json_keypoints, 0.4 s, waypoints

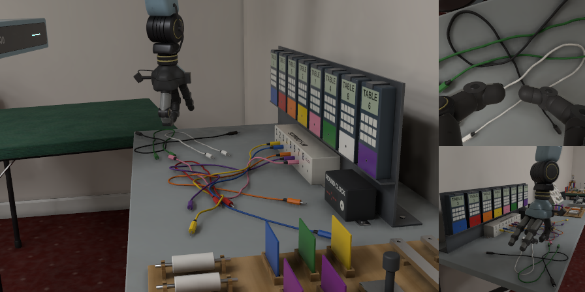R 494 302 70, 0 9 -100, 14 99 9, 16, tips 0 -21 158, 30 125 157, 0 19 160, -30 124 157. Base. Camera 705 -1193 411, -5 96 -27, 100 4 -3
{"arm": {"points": [493.4, 291.4, 189.1, 491.3, 283.9, 68.0, 496.5, 319.6, 71.1], "thumb": [0.0, -20.7, 157.8], "index": [30.3, 124.8, 156.7], "middle": [0.0, 18.9, 160.2], "ring": [-30.3, 124.1, 157.1]}, "base": [0.0, 0.0, 0.000]}

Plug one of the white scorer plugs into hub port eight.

{"arm": {"points": [550.1, 258.3, 179.3, 542.8, 251.4, 58.4, 568.1, 277.0, 60.8], "thumb": [0.0, -21.0, 157.9], "index": [30.3, 124.7, 156.7], "middle": [0.0, 18.9, 159.9], "ring": [-30.3, 124.3, 156.8]}, "base": [-0.4, 0.0, 0.000]}
